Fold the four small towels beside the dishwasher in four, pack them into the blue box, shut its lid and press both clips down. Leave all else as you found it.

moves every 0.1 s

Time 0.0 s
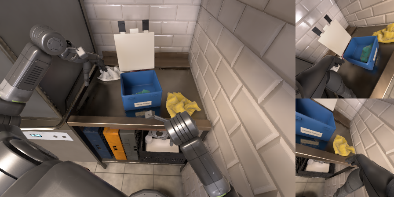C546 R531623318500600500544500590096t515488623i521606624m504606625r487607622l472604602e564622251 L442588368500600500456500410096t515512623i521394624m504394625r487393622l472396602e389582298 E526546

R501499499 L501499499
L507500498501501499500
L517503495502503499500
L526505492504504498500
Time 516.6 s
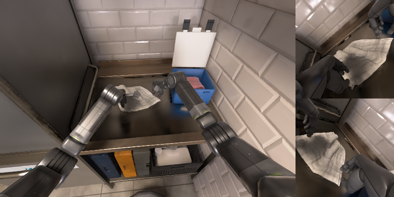C546 R514640392495600506443492582023t511527621i526564629m502565626r487564622l472566610e564605301 L465640374500600507510507401023t513473623i524436628m502435627r487435622l472435609e427613280 E494546

R498509500499496499500t502497501i499504498l501504500 L499508498499497501500t501503501i499493499l501494500
R498508500500496499500t502499501i499505499 L499508498499497500500i498498499m501498500
R498508499500496499500t502500501i498506498m501500499r500501500 L499508498499497500500t501499501
R499508499i498503498 L499508498i499501499
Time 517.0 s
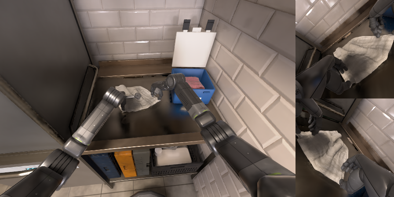C546 R514644393496600504438494578030t513524623i524569628m503569626r487569622l473570610e563604302 L465644373499600506515506401030t514476624i522431626m503431626r487432622l473429609e429614280 E494546

R499508499500499499500t501501501 L500508499
R500509499i499498499 L500509499t501499500i499501499m501501499
R500508499 L500508499
R500506499t501501500 L499506499
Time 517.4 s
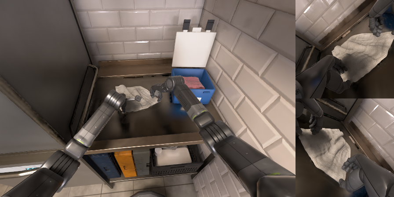C546 R514648393497600504437495578029t514525624i522569626m504568625r487569622l473570610e562605302 L465648373499600505515505401028t515475624i521432625m504432625r487432622l473429609e429615279 E494546

R499503499i499500499 L500503499
L500502499
R500500499t501500501
Rr500498500l500499500
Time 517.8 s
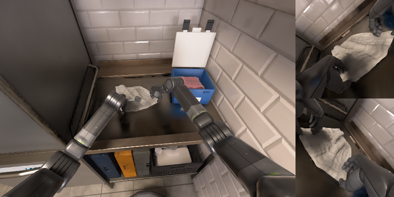C546 R513649393497600504437495578028t514525624i521569625m504568625r487569622l473570610e562605302 L465649374499600506515506401028t514475624i521432625m504432625r487432622l473429609e429615279 E494546

Rt501504500i500497500m500499500r500494500l500495500
Rt502510498i500494499m500497499l500494500 L500500499
R500497499501500501500r500495500 L500497499
R500493499t501504499i500497500m500497500l500497500 L500494499502499501500t501500501
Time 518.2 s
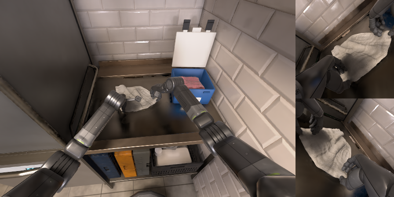C546 R513649393496600505437494578016t516534623i521563624m504566624r487562622l473565610e562605302 L465649373499600506515506401028t515475624i521432625m504432625r487432622l473429609e429615279 E494546

R499493501501500501500t500499500r500498500 L499494502
R496496503t499491502i500505501m500503501r500507500l500507500 L499497504501500500500
R496502502 L500502504
R499505501 L500506501t500500499
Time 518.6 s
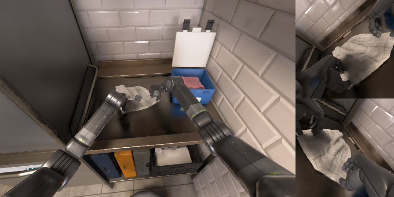C546 R512649394496600505437493578026t515527624i521567625m504568625r487568622l473570610e561604303 L465649375499600507516507401028t515475625i521432625m504432625r487432622l473429609e430615279 E494546

R501504500
R500500499 L500502498
hold
R500501499
Rt500502500i500498500m500497500r500497500l500498500 Lt500499500i500502500m500502500r500503500l500503500
Rt500505500i500495500m500495500r500494500l500495500 Lt500497500i500504500m500505500r500505500l500505500
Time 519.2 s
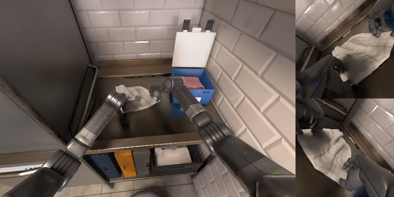C546 R512649395496600505437493578026t515526624i521568625m504568625r487569622l473571610e561604303 L465649375499600507516507401027t515474624i521432625m504432625r487432622l473429609e430615279 E494546

Rm500495500 Li500504500r500505500l500505500
Rt500504500i500495500m500495500r500494500l500494500 Li500504500m500505500r500505500l500505500
Rt500504500i500495500m500495500r500494500l500494500 Lt500497501i500504500m500505500r500505500l500505500
Ri500495500m500495500r500494500l500494500 Li500505500m500505500r500505500l500505500
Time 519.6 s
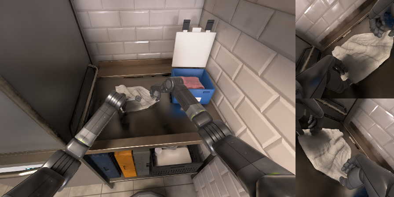C546 R512649395496600505437493578015t515532624i521562625m504562626r487561622l472564610e561604303 L464649375499600507516507401019t515472624i521437625m504438625r487439622l472436609e430615279 E494546

Rt500504500i500495500m500494500r500494500l500494500 Lt500497500i500505500m500505500r500505500l500506500
Rt500504500i500495500m500494500r500494500l500494499 Lt500495500i500505500m500505500r500505500l500506500
Rt500504500i500495500m500494500r500494500l500494499 Lt500495500i500505500m500505500r500505500l500506500
Rt500504500i500494500m500494500r500494500l500494500 Lt500495500i500505500m500506500r500505500l500506500
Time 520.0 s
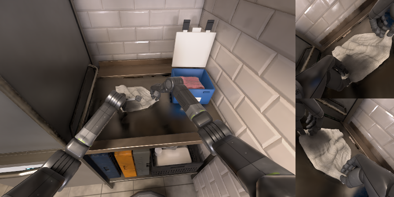C546 R512649395496600505437493578005t515536624i521556626m504555626r487554622l472556609e561604303 L465649375499600507516507401009t515468624i521443626m504444626r487445622l472443609e430615280 E494546

Rt500505500i500494500m500494500r500494499 Lt500495500i500506500m500506500r500506500l500506500
Rt500506500i500493499m500493499r500495499l500495500 Lt500494500i500506500m500506500r500506500l500506500
Rt500504499m500496498 Lt500494500i500506499m500507499r500505500
Rt502518494i499489496m501493497 Li500507498
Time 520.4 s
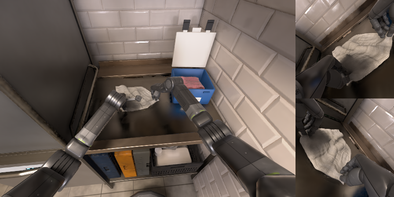C546 R512649395495600505437493578002t515535626i522553626m503551627r487547621l472550609e561604303 L465649375499600507516508401002t515465625i521447626m504448627r487451622l472450610e430615280 E494546

Rt503532486i498481492m502489494 Lt501484494i499510496m501507496
Rt505541479i497476489m502486493 Lt503470487i498518493m501510494
Lt504460479i497523489m501513493
Lt504461480
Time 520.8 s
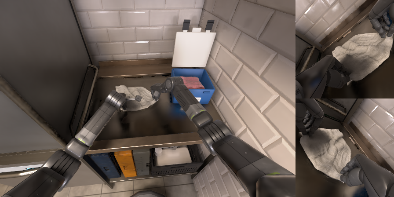C546 R512649395495600505437493578000t515537625i520552626m502550626r487547621l472549609e561604303 L465649376499600507516508402000t517463625i523448626m505450626r487453622l472451610e430615280 E494546

Rm503488493
Rt505541479m503488493
hold
Rm501487493 Li496523489
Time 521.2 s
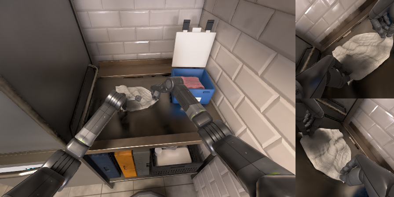C546 R512649395495600505437493578000t517537625i522553626m507550627r487547621l472549609e561604303 L464649376499600507516508402000t518463625i523448626m508450626r487453622l472451610e430615280 E494546

hold
hold
Ri497475488
hold
hold
